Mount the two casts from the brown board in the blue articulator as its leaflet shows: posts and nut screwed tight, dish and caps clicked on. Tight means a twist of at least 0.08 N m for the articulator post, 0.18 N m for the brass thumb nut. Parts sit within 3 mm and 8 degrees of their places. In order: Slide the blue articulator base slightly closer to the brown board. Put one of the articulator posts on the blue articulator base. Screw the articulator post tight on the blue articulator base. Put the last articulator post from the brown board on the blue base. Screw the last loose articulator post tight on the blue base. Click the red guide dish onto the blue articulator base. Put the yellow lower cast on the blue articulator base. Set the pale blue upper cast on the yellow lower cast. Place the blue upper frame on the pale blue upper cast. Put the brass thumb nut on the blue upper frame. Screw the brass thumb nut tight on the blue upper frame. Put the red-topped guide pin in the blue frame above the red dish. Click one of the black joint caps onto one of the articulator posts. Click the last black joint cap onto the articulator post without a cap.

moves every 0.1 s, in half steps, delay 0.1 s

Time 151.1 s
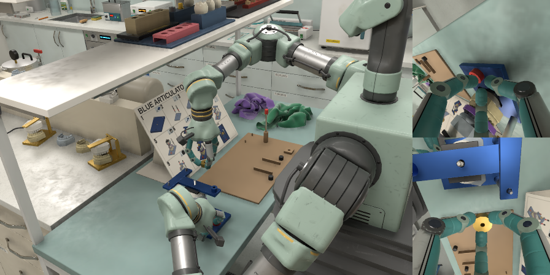C529 R486652488500600500462500592021t500483646i517510646m484509646e538577533 L489679454528575561469567432012t500514647i512493646m488493647e488666357

R471482419499466501500t500507497i490494495
R482500448499478501500i491494495m509496496
R493508476
Rt500507497i490494495
R503500500
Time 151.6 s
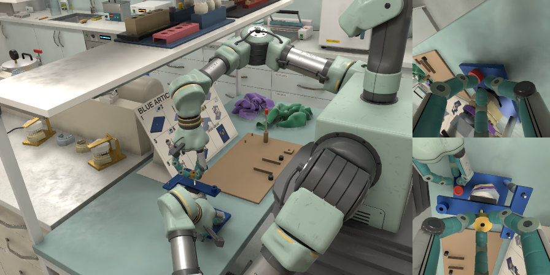C529 R479649471501600500442501581022t500482646i518510646m484510646e528575520 L489679454528575561469567432012t500514647i512493646m488493647e488666357

hold
hold
R506500500503500500500 L501504499
R507502499 L503510500
R508506500 L503514500
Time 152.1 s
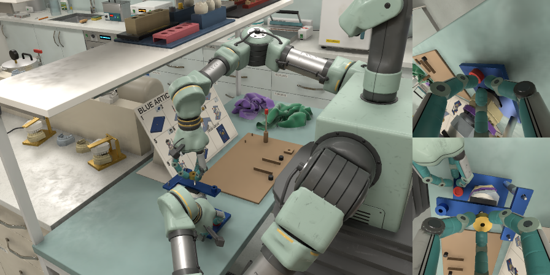C529 R479650471500600500442500581022t500482646i518510646m484510646e528575520 L489679454528575561469567432012t500514647i512493646m488493647e488666357

R506506500503500500500 L503514500
R504508501i489494494m509495495 L503514500
R503508500 L503514500
R503512500 L503510500
R503514500t500509496i488493494m511494495
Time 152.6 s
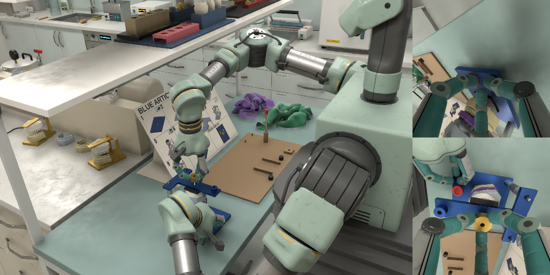C529 R479651471501600502442499581022t500482646i517510646m484509646e527576519 L489683454528575561469567432011t500513646i512493646m488493647e490667356

Rt500510495i487492493m513493494 Lt500505502
Ri486492493 Lt500506503
R504500501m514493493 Lt500507503
Rt500511495i485491492 Lt500508504
Rm515492492 Lt500509504
R504500501500506500500i484490492 Lt500510504
R504500501500542500500 Lt500510505
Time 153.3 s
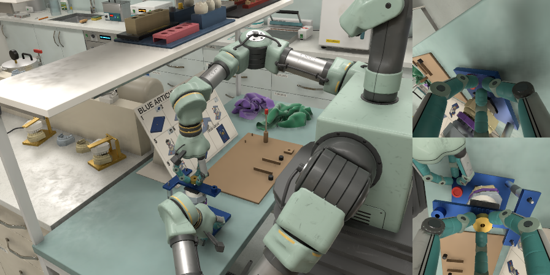C529 R479653471500600502442499581021t500483645i517510645m484509646e527577519 L488683453527575561469567432009t500510645i512493646m488493647e490667356

R504500501499584501500 Lt500511505
R501500501499616501500 Lt500512505
R503500503500628503500i484492492m514492493 Lt500512505
R503500503501630501500e497528506 Lt500513505
R504500501501630501500 Lt500513505
